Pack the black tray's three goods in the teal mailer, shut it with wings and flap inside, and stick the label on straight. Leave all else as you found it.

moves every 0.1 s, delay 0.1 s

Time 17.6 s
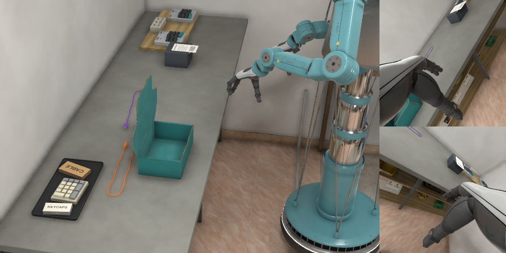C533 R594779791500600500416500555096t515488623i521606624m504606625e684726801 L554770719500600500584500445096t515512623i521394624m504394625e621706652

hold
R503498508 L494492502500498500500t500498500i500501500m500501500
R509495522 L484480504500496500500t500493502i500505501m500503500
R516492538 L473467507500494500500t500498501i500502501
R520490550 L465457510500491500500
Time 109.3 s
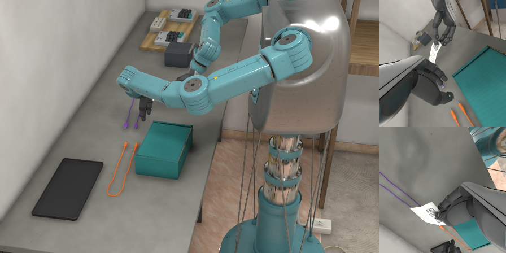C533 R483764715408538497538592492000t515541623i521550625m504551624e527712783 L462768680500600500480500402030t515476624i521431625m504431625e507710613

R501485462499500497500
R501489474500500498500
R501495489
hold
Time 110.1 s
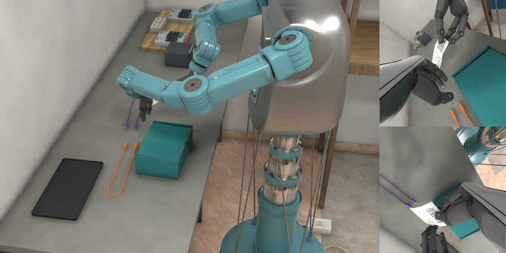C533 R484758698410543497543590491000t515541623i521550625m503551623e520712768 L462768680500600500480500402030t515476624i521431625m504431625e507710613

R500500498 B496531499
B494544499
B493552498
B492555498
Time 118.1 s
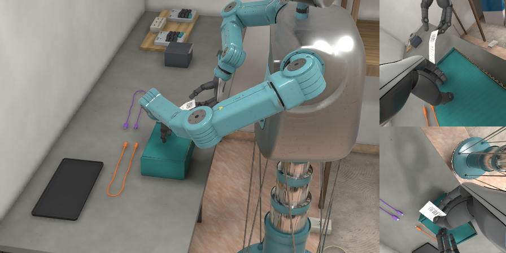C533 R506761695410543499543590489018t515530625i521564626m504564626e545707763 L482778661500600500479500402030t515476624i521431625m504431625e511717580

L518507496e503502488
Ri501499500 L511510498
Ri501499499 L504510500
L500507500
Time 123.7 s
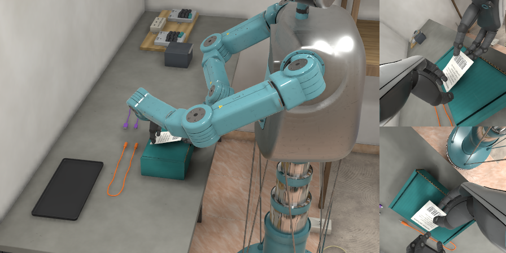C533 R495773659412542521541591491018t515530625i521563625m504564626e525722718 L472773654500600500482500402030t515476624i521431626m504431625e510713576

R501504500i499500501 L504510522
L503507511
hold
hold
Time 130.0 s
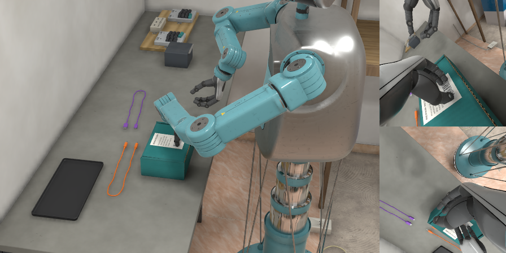C533 R507757695412542521541591490018t515530625i522564626m504564626e537710754 L492780659500600500482500402030t515476625i521431626m504431625e513718572

Lt500499499m500499500
hold
L500503500
L500492499t500498500m500498500
L500479497
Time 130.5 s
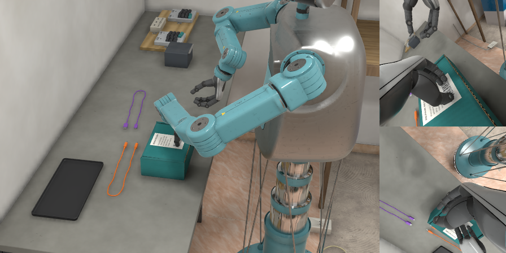C533 R507757695412542521541591490018t515530625i522564626m504564626e537710754 L492780659500600500482500402030t515476624i521431625m504431625e513718572

L498469490t500499500m500499500
L496467480m500501500e497481478
L494468468t500501500e501480470
L492470459e505482465
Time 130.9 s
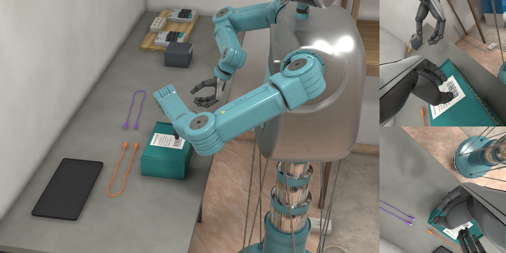C533 R507757695412542521541591490018t515530625i522564626m504564626e537710754 L491769655500600500482500402029t515475624i521431625m504430625e512713566

L491472456e508483464
L492474458
L493478465
L495484474
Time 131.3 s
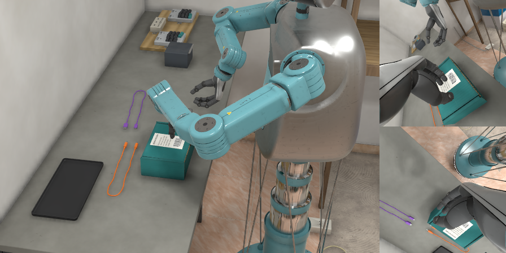C533 R507757695412542521541591490018t515530625i522564626m504564626e537710754 L488757637500600500482500402030t515476624i521431625m504431625e515705551

L497491486
hold
L500500500
hold
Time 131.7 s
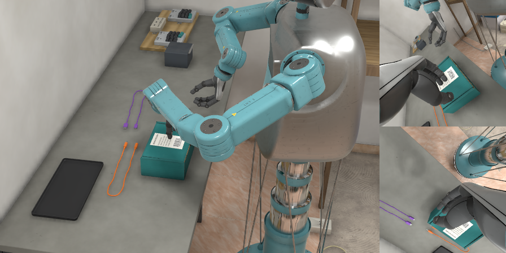C533 R507757695412542521541591490018t515530625i522564626m504564626e537710754 L487752630500600500482500402030t515476624i521431625m504431625e517703546

hold
hold
hold
L500501501
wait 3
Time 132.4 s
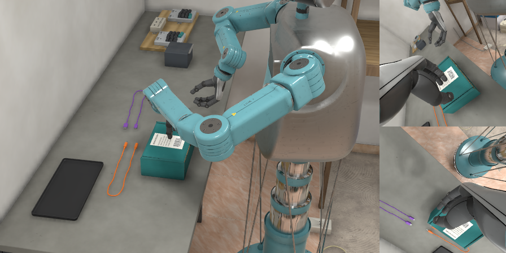C533 R507757695412542521541591490018t515530625i522564626m504564626e537710754 L487753630500600500482500402030t515476624i521431625m504431625e517703547

hold
hold
hold
hold
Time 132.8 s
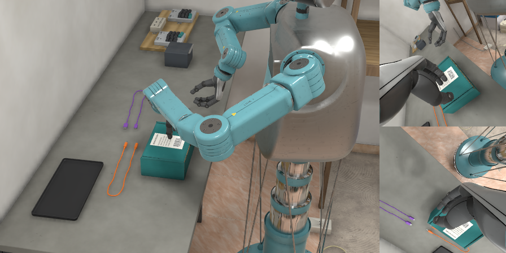C533 R507757695412542521541591490018t515530625i522564626m504564626e537710754 L487753630500600500482500402030t515476624i521431625m504431625e517703547

hold
hold
hold
hold
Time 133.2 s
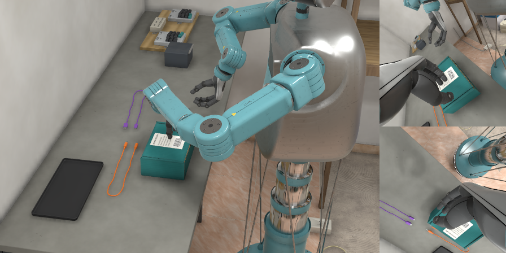C533 R507757695412542521541591490018t515530625i522564626m504564626e537710754 L487753630500600500482500402030t515476624i521431625m504431625e517703547

done
